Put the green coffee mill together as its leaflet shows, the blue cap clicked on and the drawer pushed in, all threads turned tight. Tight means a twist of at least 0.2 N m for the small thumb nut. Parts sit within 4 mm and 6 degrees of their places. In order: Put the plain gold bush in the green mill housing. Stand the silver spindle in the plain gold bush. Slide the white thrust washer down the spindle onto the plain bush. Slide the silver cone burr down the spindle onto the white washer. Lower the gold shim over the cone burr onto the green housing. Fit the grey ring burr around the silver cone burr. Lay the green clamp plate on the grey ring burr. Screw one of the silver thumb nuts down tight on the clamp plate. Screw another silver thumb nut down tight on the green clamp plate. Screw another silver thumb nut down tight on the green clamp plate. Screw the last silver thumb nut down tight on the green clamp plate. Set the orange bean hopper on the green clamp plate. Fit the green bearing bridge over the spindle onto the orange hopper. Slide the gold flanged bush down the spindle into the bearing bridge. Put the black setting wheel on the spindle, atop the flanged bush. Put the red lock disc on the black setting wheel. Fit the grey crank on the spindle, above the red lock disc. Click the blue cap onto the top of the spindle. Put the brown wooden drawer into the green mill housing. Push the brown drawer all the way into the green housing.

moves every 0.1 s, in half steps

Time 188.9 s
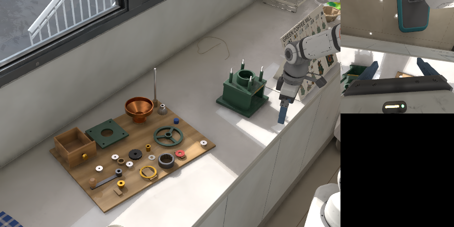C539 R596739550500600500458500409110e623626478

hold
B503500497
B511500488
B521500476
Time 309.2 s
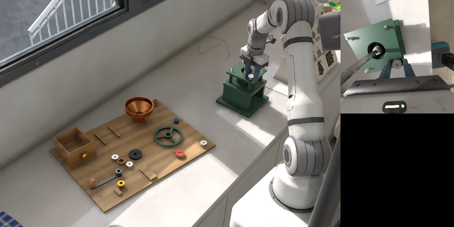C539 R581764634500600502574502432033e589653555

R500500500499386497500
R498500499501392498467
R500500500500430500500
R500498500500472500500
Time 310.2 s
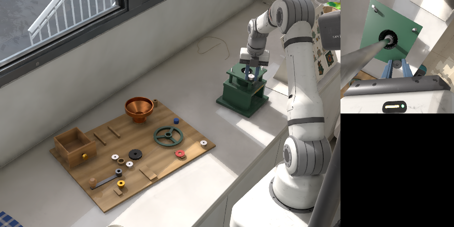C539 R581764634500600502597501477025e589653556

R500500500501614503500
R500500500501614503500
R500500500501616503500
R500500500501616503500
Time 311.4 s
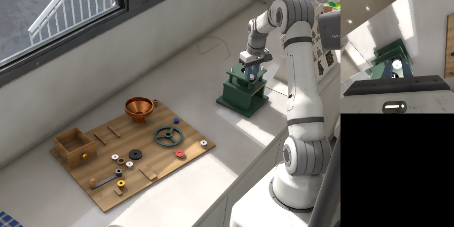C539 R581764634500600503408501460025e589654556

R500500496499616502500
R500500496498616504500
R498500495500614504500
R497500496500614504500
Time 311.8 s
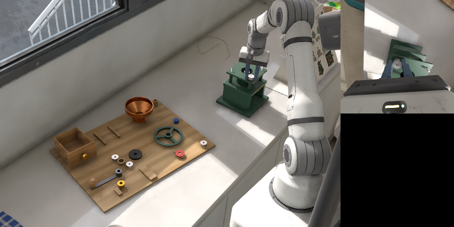C539 R582764634500600503409499542025e589654556

R497500496500616504500
R497500496500616504500
R497500496500616504500
R497500496501616503500
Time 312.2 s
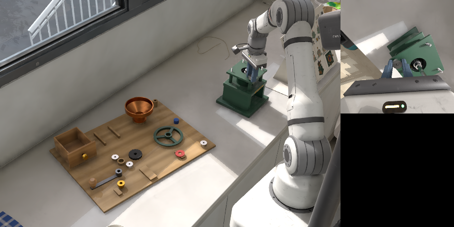C539 R582764634500600502470498595025e589654556

R496500498501616503500
R496500498501614503500
R496500498503614504500
R496500498503616504500
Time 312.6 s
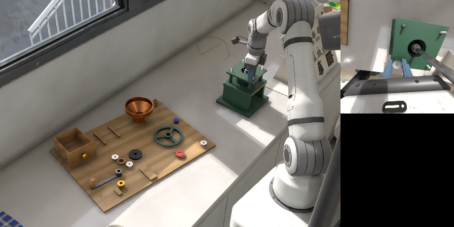C539 R582765634500600502550498586025e589654556

R498500499501616503500
R498500499501600503510
R498500499500522500508
R498500499500438500500
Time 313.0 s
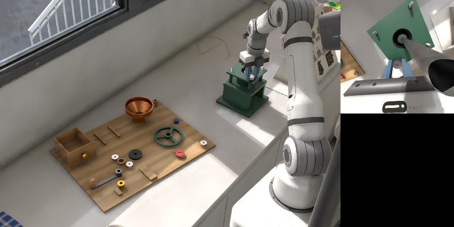C539 R582765634500600502589499545027e589654556

R497500501501394498500
R500500500501386498500
R500500500499384497500
R502500501499384497500
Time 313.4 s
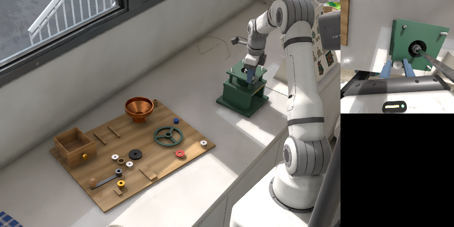C539 R581765634500600503531498595033e589654556

R502500501499384497500
R501500498499386497500
R500500500498386499500
R500500500498384499500
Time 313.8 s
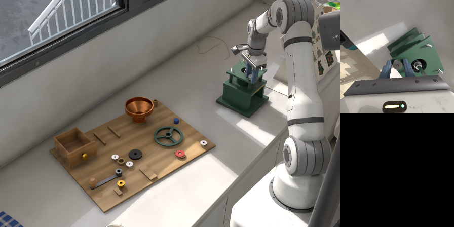C539 R581765634500600502450498587033e589654556

R500500500501384498500
R500498500501386498500
R500500500499386497500
R500500500499384497500
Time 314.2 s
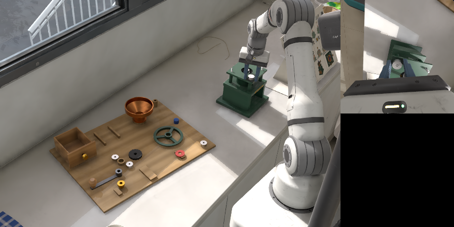C539 R581765634500600502402499522033e589654556

R500500500499384497500
R501498498501386498500
R500500500501386498500
R500500500499384497500
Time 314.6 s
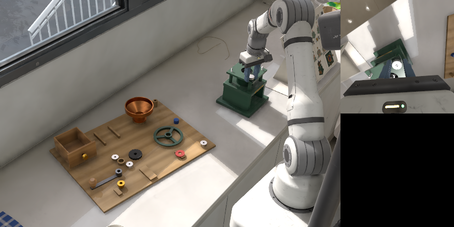C539 R581765634500600503418501442033e589653556

R500500500499384497500
R500500500499384497500
R500498500501386498500
R500500500501386498500
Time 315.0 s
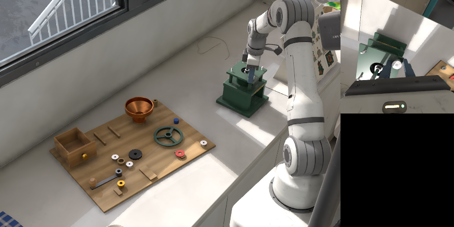C539 R581765634500600502488502401033e589654556

R500500500499384497500
R501500498499384497500
R500500500501386498500
R500498500501386498500
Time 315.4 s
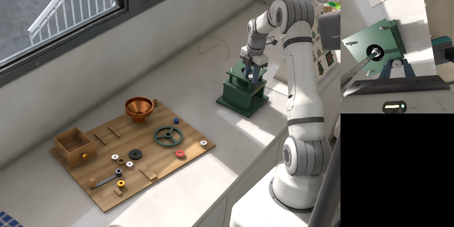C539 R581765634500600502566502425033e589654556

R500500500499384497500
R500500500499392497467
R500500500500430500500
R502498501500472500500
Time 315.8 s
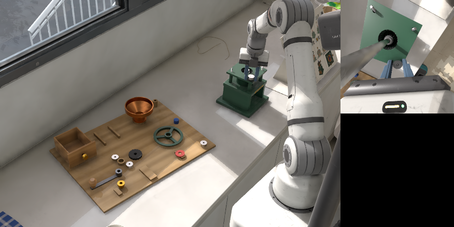C539 R581765634500600502599500486025e589654556

hold
hold
hold
hold
R499498502502548501500
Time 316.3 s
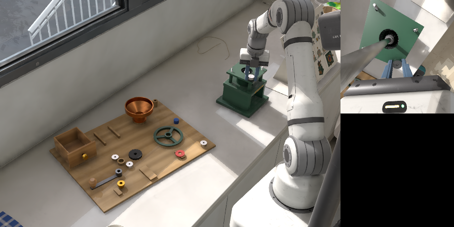C539 R581765634500600502599500486025e589654556

R499498502502594501500
R499498502501614503500
R500498500501614503500
R500498500501616503500
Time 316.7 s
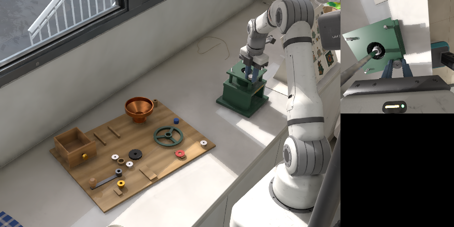C539 R581765634500600502557501418025e589654556

R500498500501616503500
R500498500503616504500
R501498498503616504500
R501498498501616503500
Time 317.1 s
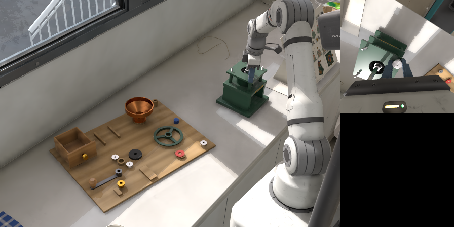C539 R581765634500600502478502403025e589654556

R501498498501616503500
R501500498501616503500
R501500498501616503500
R500500496501616503500
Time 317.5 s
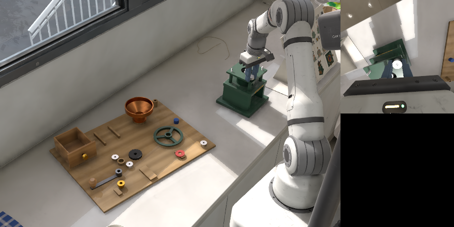C539 R581765634500600502413501452025e589654556

R500500496501614503500
R500500496499614502500
R500500496498616504500
R497500496500616504500
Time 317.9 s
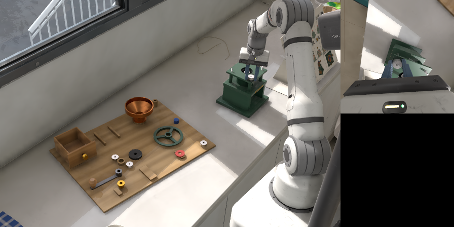C539 R582765634500600503405499532025e589654556

R497500496500616504500
R497500496500616504500
R497500496500616504500
R497500496501614503500
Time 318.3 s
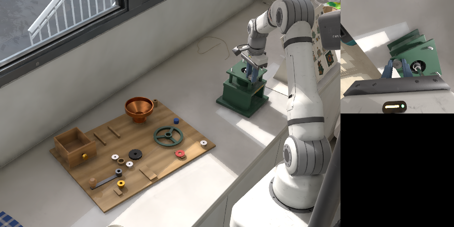C539 R582765634500600502460498592025e589654556

R496500498501614503500
R496500498503616504500
R496500498503616504500
R496500498503616504500
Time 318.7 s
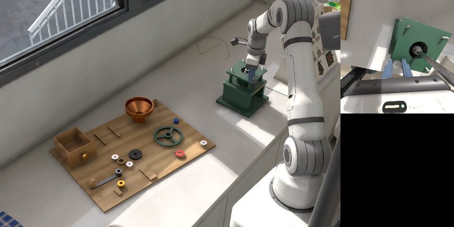C539 R582765634500600502541498591025e589654556

R496500498501616503500
R496500500501616503500
R497500501501600503510
R497500501501522503508
